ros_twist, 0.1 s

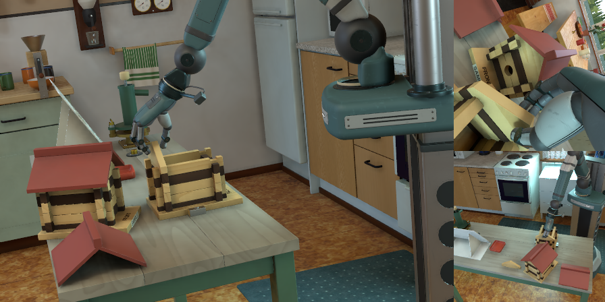R 580 -15 166, 9 -33 -94, 90 42 -6, 26, tips 15 26 124, 24 67 125, 6 68 125. Base. Camera 165 1603 550, 14 -96 -24, -99 -12 -11

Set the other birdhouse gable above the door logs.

twist: {linear: {x: 0.022, y: -0.006, z: 0.124}, angular: {x: 0.00, y: 0.00, z: 0.00}}
gripper: {position: 0.027}
thumb: {thumb_x: 0.000, thumb_y: 0.000, thumb_z: 0.000}
index: {index_x: 0.000, index_y: 0.000, index_z: 0.000}
middle: {middle_x: 0.000, middle_y: 0.000, middle_z: 0.000}
cmd_vel: {linear: {x: 0.000, y: 0.000}, angular: {z: 0.00}}
